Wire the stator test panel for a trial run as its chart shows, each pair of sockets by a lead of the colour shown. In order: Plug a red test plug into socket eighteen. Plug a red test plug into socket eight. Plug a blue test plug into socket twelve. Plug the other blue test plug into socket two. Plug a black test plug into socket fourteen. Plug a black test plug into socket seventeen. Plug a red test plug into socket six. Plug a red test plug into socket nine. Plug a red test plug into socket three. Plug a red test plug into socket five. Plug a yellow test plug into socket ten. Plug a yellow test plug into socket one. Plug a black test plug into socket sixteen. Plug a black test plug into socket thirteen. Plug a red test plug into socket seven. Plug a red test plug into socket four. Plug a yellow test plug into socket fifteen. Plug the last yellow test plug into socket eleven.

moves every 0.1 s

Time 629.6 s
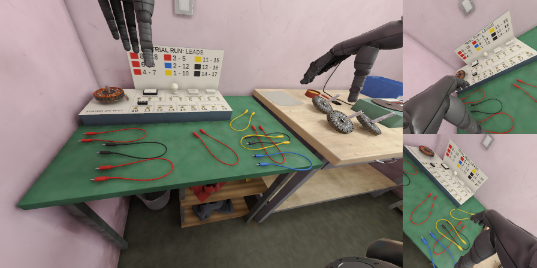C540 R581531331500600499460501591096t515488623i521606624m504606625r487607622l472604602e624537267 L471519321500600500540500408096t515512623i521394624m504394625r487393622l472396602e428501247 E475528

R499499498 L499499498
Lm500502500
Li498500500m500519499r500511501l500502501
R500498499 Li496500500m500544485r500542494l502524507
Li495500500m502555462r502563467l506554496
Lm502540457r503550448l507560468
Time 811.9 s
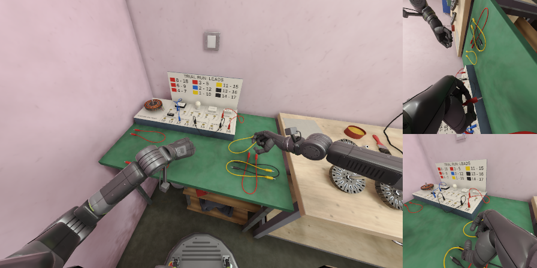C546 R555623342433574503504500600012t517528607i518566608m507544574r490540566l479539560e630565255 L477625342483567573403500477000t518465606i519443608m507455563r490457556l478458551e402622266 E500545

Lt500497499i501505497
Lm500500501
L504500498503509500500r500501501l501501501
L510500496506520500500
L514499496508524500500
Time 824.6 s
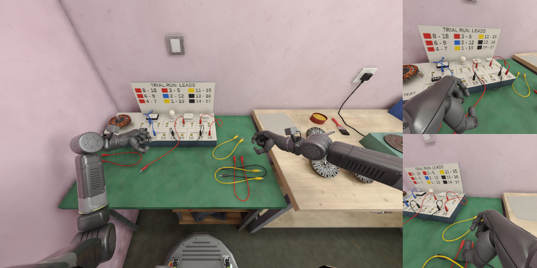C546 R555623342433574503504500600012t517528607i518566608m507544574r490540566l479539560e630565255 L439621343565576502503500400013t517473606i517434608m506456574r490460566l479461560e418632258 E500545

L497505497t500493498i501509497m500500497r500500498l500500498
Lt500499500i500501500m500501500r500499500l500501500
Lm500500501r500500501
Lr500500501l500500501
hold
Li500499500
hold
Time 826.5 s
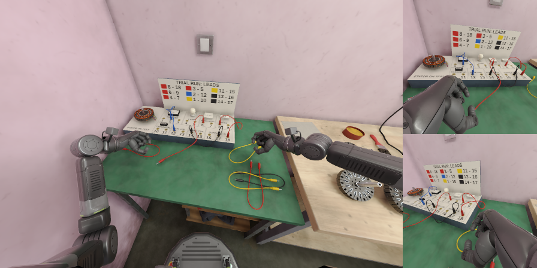C546 R555623342433574503504500600012t517528607i518566608m507544574r490540566l479539560e630565252 L439622343566575502503500400011t517472606i518434608m506456574r490460566l478461560e420633258 E500545

B500501543
B500501526
hold
hold
hold
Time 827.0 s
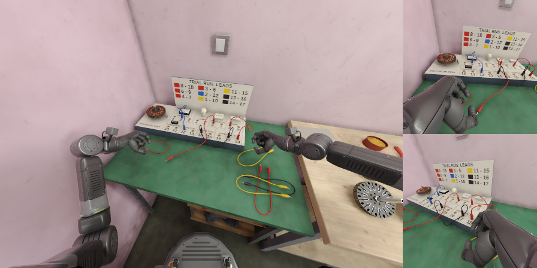C546 R555623342433574503504500600012t517528607i518566608m507544574r490540566l479539560e630565255 L439622343566575502503500400011t517472606i518434608m506456574r490460566l478461560e420633256 E500545

hold
hold
hold
R490499500500497499500
R480500501500494498500
R467501503500492497500
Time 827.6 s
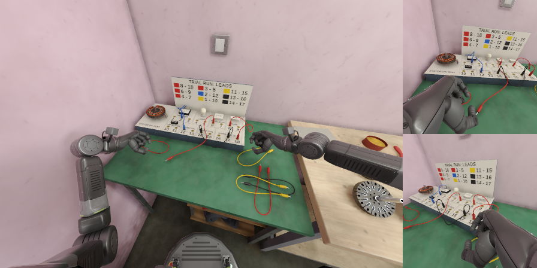C546 R551623342434575500501500600012t517528607i518566608m507544574r490540566l479539560e629566258 L439622343566575502503500400011t517472606i518434608m506456574r490460566l478461560e420633256 E500545

R457503504500492497500
R448505505500492497500
R444507505501493497500
R441507505501492497500e473512541
R441508504501492497500
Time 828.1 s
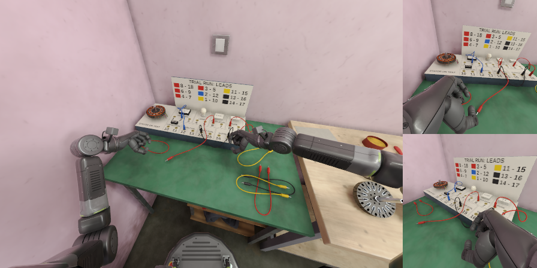C546 R527626344438578492487500599012t517528607i518566608m507544574r490540566l479539560e619572275 L439622343566575502503500400011t517472606i518434608m506456574r490460566l478461560e420633256 E500545

R442508504501492497500
R443510504500493498500
R442510504501493498500
R443511504501493497500e457510533
R443512504501492497500
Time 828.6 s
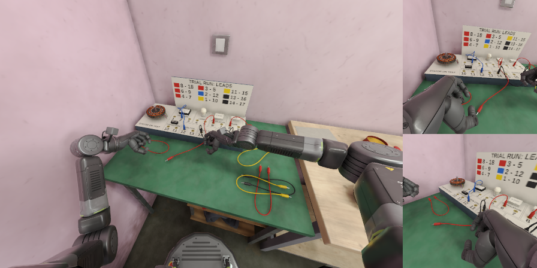C546 R499631347444581485474500597012t517528607i518566608m507544574r490540566l479539560e601579293 L439622343566575502503500400011t517472606i518434608m506456574r490460566l478461560e420633256 E500545

R444513504501492497500
R444515504501493498500
R445517503501493498500e448509520
R447520503502493497500e446507517
R449522504502492497500
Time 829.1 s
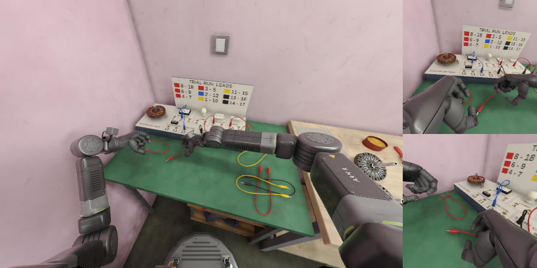C546 R472640349450584478461501592012t517528607i518566608m507544574r490540566l479539560e576583305 L440623343566575502503500400011t517472606i518434608m506456574r490460566l478461560e420633256 E500545

R457525503502492498500
R468524503502493498500
R481521501502493498500
R491515501502493498500
R498510500
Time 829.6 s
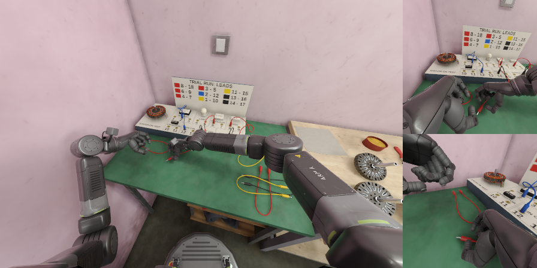C546 R457652350457586474449500586012t517528607i518566608m507544574r490540566l479539560e558586307 L440623343566575502503500400011t517472606i518434608m506456574r490460566l478461560e421633256 E500545

R500505499
hold
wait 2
R501499499
hold
R502499499
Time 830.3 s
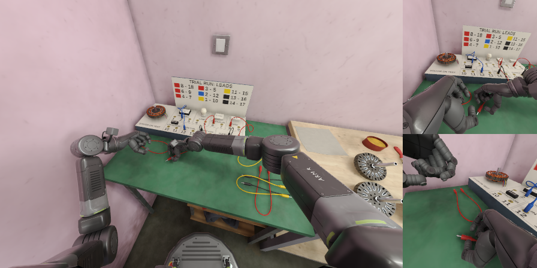C546 R457653350457587474448500585012t517528607i518566608m507544574r490540566l479539560e557587306 L440623343566575502503500400011t517472606i518434608m506456574r490460566l478461560e420633256 E500545

R503499499
hold
hold
hold
R500505499500495500500
R499511500500490500500
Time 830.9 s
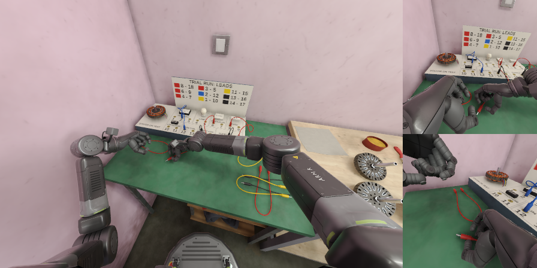C546 R457654350458587473446500584012t517528607i518566608m507544574r490540566l479539560e556588306 L440623343566575502503500400011t517472606i518434608m506456574r490460566l478461560e420633256 E500545

R499512500500491500500
R499508499t500503500i500497500
R501505499t500505500i500495500
hold
R501500499i500495500
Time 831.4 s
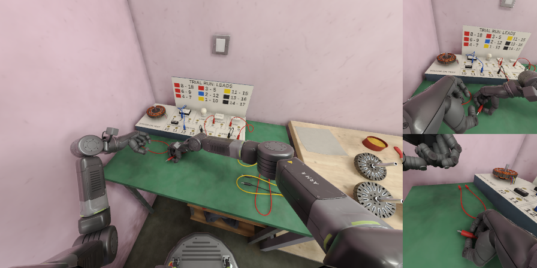C546 R457658350460587470440500580006t517532607i518562608m507544574r490540566l479539560e553592304 L440623343566575502503500400011t517472606i518434608m506456574r490460566l478461560e420633256 E500545

R501500499i500495500
R500501499t500502500i500495500
Rt500502500i501495500
R501501499t500500499i500499499
Rt500503498i501496498m500500498r500500498l500500498
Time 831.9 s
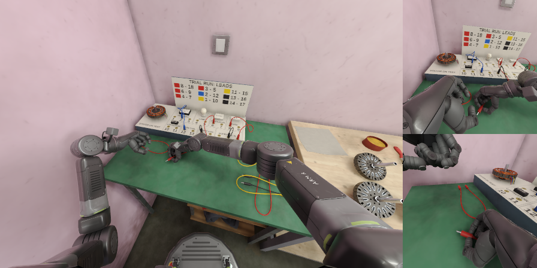C546 R457659350460587470440500580002t518533606i519557608m507544574r490540566l479539560e553592305 L440623343566575502503500400011t517472606i518434608m506456574r490460566l478461560e420633256 E500545

Rt500507496i501493495m500500497r500500497l501500497
Rt501509496i502491496m500500497
Rt501509496m500500497r500500497l501501497
R501498499m500500497r500500497
R501495499m500500497l500500498
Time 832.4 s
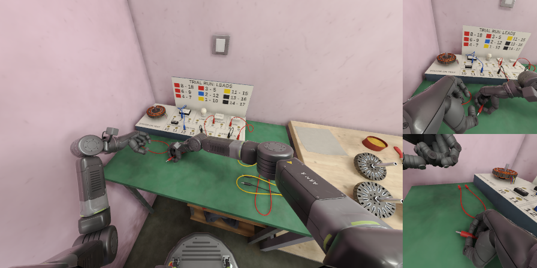C546 R457659350460587470440500580000t518535606i520556608m507544570r491540562l479540555e553592304 L440623343566575502503500400011t517472606i518434608m506456574r490460566l478461560e420633256 E500545

R501490499t500507497i500493496m500500497r500500497l500500498
R502483499t500504498i500495497m500500497l500500498e506487506
R505476500502499498500t500503499i500496498m500500497r500501497l500501498e508479509
R510469502506497493500m500500497l500501498e510468511
R518462505510495488500t501504498e513459512
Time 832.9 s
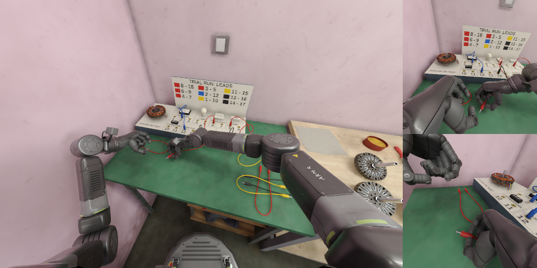C546 R459650351464589472439500579001t518534606i519556608m507544565r491541558l479541552e556584307 L440623343566575502503500400011t517472606i518434608m506456574r490460566l478461560e420633256 E500545

R529457508512493485500t501506497i501494497m500501498r499501499l500501499e517453511
R540458512514492484500l500501499
R547462514515492483500t500507496i501493496r499501499
R552470516516492483500t500508496i501492495r500501499
R554475517517492484500t501509496r500502499e529467496
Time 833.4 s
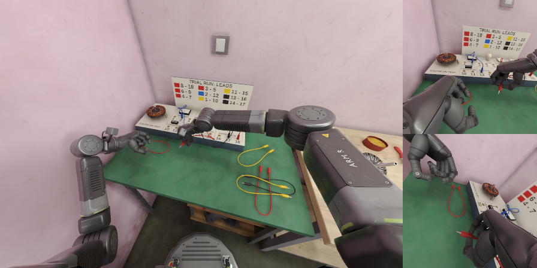C546 R479632358492599493429500571001t517535606i519556608m507545563r490542556l478542551e568563310 L440623343566575502503500400011t517472606i518434608m506456574r490460566l478461560e420633256 E500545

R555480518517492485500t501510496i502490495
R556483519517492485500
R557487519517492485500
R558489520518492485500t501508496i502492495e530484488
R557491521519491486500t501507496i501493496
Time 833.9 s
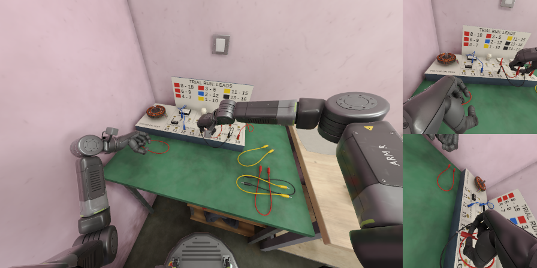C546 R508624369517596523420500560001t517535606i519556608m507545563r490543556l478542551e583553306 L440623343566575502503500400011t517472606i518434608m506456574r490460566l478461560e420633256 E500545

R556492522519492487500t500504498i500495497
R556494523519492488500
R556495524520492488500
R555497526520492488500t501505498
R554498529520492489500
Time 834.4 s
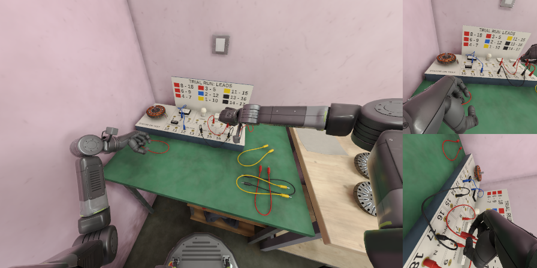C546 R536621382530577556412500548001t517534606i519556608m507545563r490543556l478542551e598553298 L439622343566575502503500400011t517472606i518434608m506456574r490460566l478461560e420633256 E500545

R549502531521492490500
R542508531521492491500m500500501r500500501
R531515527521492491500
R519520519519493492500t501507497i501494497
R511522510514495494500t501508496i501493496m500500499r500500499
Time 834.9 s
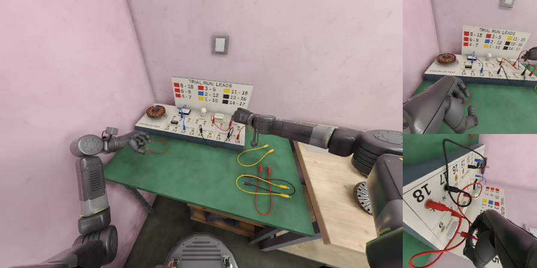C546 R554626397531549582406500535001t517534606i519556608m507545564r490543557l478542551e605572291 L439622343566575502503500400011t517472606i518434608m506456574r490460566l478461560e420633256 E500545

R505517503508498497500
R501510501t501505498i501495498
R499505500
Rm500500501
R499499499i501495497
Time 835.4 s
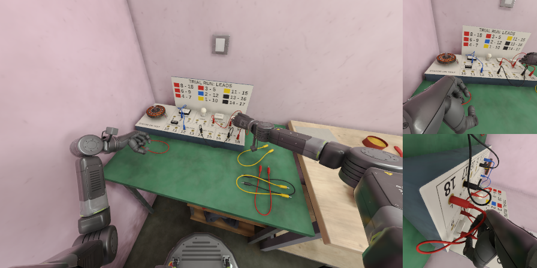C546 R556631399530542585406500534001t517534606i519556609m507545563r490543556l478542551e604582289 L439622343566575502503500400011t517472606i518434608m506456574r490460566l478461560e420633256 E500545

hold
hold
R500499499
hold
hold
hold
R499499499
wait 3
R499500499498500502500
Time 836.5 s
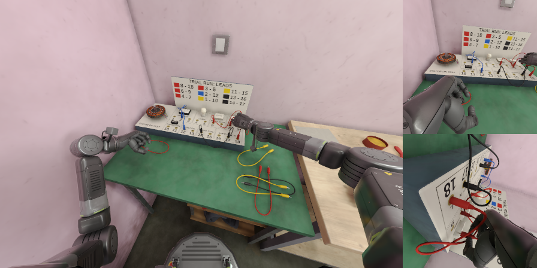C546 R555631399531542585406500534001t517534606i519556608m507545564r490543556l478542551e604582289 L439622343566575502503500400011t517472606i518434608m506456574r490460566l478461560e420633256 E500545

R498502499496500504500
R497503500495500506500
R497503500495500505500
R498505499496500503500
R499506499
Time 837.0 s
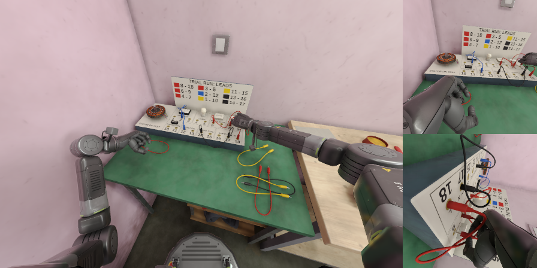C546 R554634399527550582406496534001t517534606i519556608m507545564r490543556l478542551e603579291 L439622343566575502503500400011t517472606i518434608m506456574r490460566l478461560e420633256 E500545

R499505499
R499502499500500501500
R499502499497499501500
R500501499494500502500t501506497i501494497
Rt501507497i501493496
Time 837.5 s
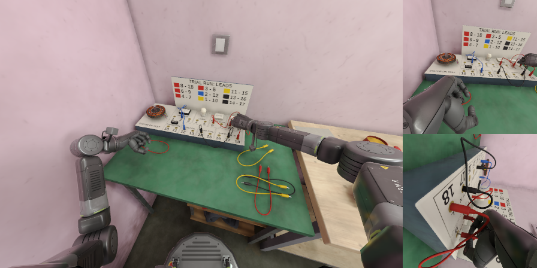C546 R554635399526554580406496534001t517534606i519556608m507545564r490543556l478542551e602577292 L439622343566575502503500400011t517472606i518434608m506456574r490460566l478461560e420633256 E500545

Rt501506497i501494497m500500499
R501500499499500500500
Rt502507497
Rt502508497i501493496
Rt502509496i502492495
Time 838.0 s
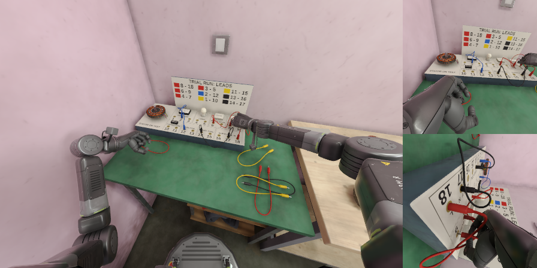C546 R554635399526556579406496534001t516534606i519556608m507545563r490543556l478542551e602575293 L439622343566575502503500400011t517472606i518434608m506456574r490460566l478461560e420633256 E500545

Rt502510496i502491495
R500501499t503516491i503485490m500500501r500500501l500500501
R500503499t504524484i504478483
R501506499t505525483i505477482
R501509499t505525483i505476481r500500499
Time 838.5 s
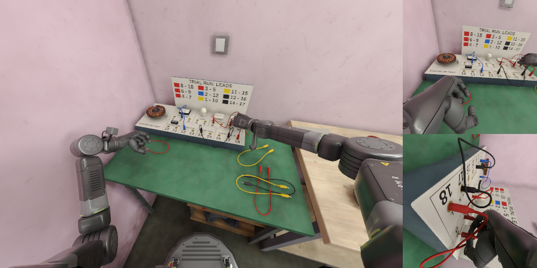C546 R554636399526556579406496534000t516535606i519556609m507545563r490543557l478542552e602576293 L439622343566575502503500400011t517472606i518434608m506456574r490460566l478461560e420633256 E500545

R501513498m500500499l500500499
R502515498t505525483
R503519498
R504522498
R503521497
